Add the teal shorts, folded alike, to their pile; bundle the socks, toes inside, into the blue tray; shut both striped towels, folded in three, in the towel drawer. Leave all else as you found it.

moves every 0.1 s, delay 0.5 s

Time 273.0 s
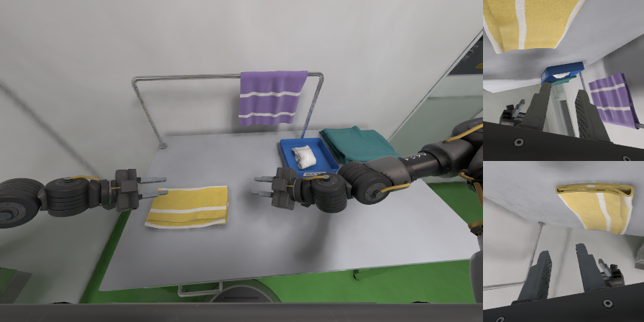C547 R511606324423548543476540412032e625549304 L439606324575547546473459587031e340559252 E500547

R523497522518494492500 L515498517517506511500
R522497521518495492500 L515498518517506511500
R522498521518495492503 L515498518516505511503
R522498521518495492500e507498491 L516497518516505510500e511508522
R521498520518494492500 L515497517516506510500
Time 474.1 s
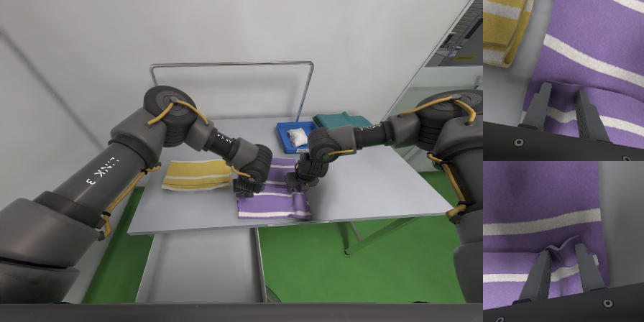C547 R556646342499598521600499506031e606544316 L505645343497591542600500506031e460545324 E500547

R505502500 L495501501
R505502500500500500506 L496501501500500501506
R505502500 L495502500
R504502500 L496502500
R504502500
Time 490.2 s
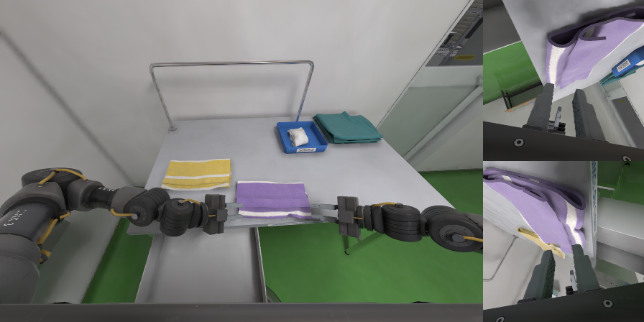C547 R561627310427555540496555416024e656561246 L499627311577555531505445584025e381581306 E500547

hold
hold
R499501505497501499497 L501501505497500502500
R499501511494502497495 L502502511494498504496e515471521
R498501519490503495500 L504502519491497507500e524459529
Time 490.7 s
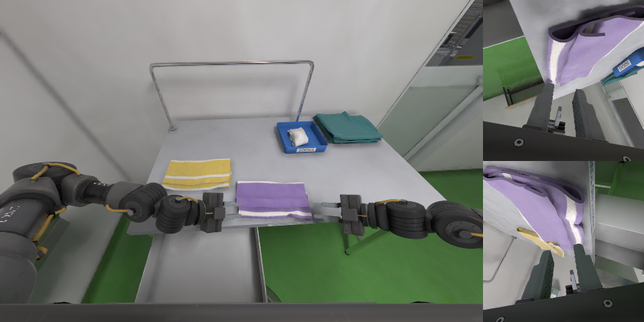C547 R561626309426556538497553415027e656560246 L498626311578555530505447584025e380580306 E500547

R498502522488504493497 L504503523488496509493
R497502524486504492500 L504502526487495510500
R497503524486504491500 L503503525487495510500
R497503524486503491500 L503503524487496510500
R497505524486503491496e481497545 L503505524486497510496
R496508524486502491500e478497546 L504508525486498510500
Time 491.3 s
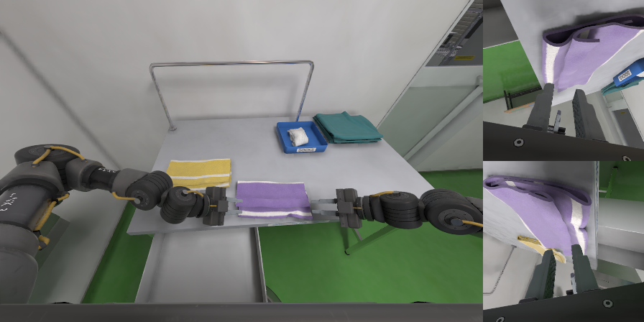C547 R561626314430562535496545411019e655561250 L499627315573562527506454589025e385571312 E500547

R496511524485501491500e474498547 L504512524486499510500
R496515522485501491500e472499545 L503515522486499510500
R496516519486502491500 L502517519487498510500
R496521514488501493500 L502520515489499508500
R497523510491501495497 L502523511491499506500
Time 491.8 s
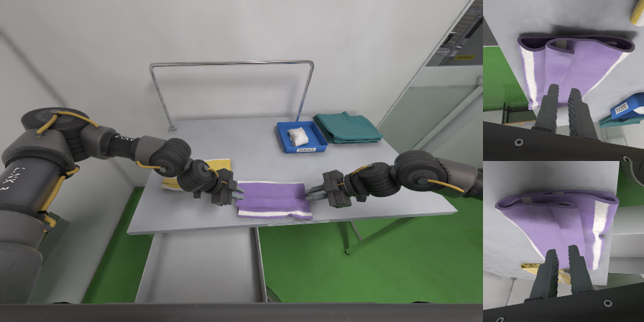C547 R560629326441578522495524403015e649562270 L501629327560578516505476597014e399554322 E500547

R498523506494500497497 L502523506494500503500e516510503
R499519503496500498497 L502519503496500502500
R499511501 L501510501
L500503500500500500497
hold
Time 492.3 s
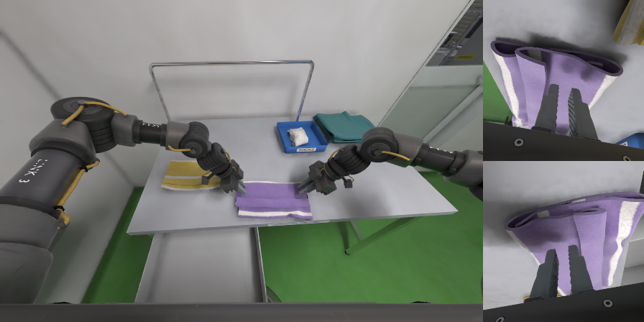C547 R558638335452588502495500400015e634563293 L503638337546589497505500600014e415552326 E500547

hold
L500501500
hold
hold
hold
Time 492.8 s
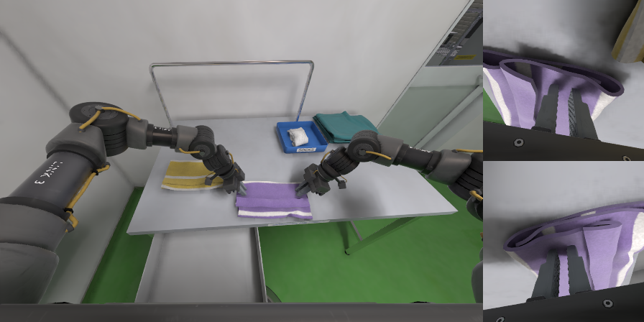C547 R558643336454589499495496400012e632565295 L503643338545589494505504600011e418554327 E500547

hold
hold
R499501500 L500501500
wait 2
R500501500500500500508 L500501500500500500508
R500501498 L500501498
R500501497500500500514 L500500497500500500514
R499501496 L500500495
R499501496500500500508 L500501495500500500507
R500501495 L500501495
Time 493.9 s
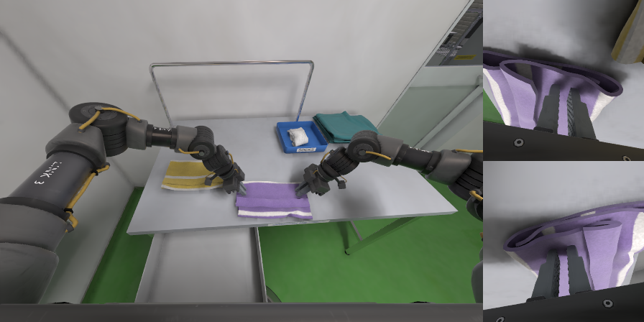C547 R557643336454589499495496400012e632565295 L503643338545589495505503600011e418554327 E500547

R500500495500500500507 L500500496500500500507
R500501495 L500500496
R500501495500500500507 L500501496499500500508
R500501495 L500501495
R500501495500500500508 L500501495500500500507
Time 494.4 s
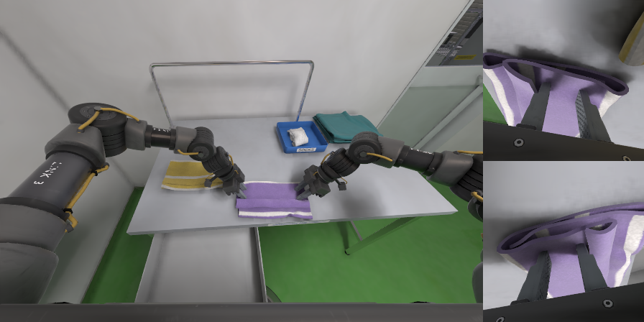C547 R557643335454589499495497400033e632565294 L503643336545589495505503600032e417554327 E500547

R499501495 L500500495
R499501496499500500507 L500500496500500500507
R500501496 L500501496
R500501496500500500507 L500501496500500500507
R500501495 L499501495
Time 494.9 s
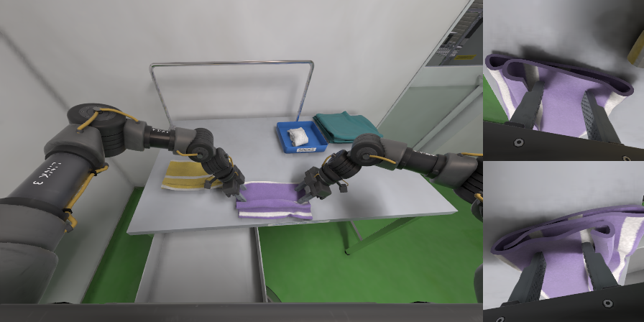C547 R557643332454589499495497400054e633566293 L503643334545589494505504600054e417554327 E500547

R500501495500500500508 L499500495500500501507
R500501495 L500501495
R500501495499500500507 L500501496499500500507
R500501495 L500501496
R500501495500500499507 L500500496500500500508
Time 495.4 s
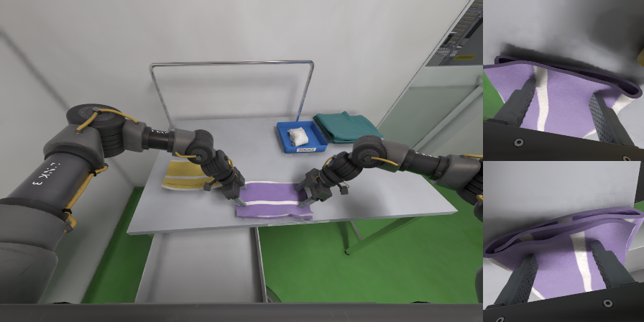C547 R557643330454589500495497400068e634566292 L503643332545589495505503600067e416555327 E500547

R500501495 L500501495
R500501495500500500507 L500501495500500500507
R500501495 L500501495
R500501496 L500500496
R500501497
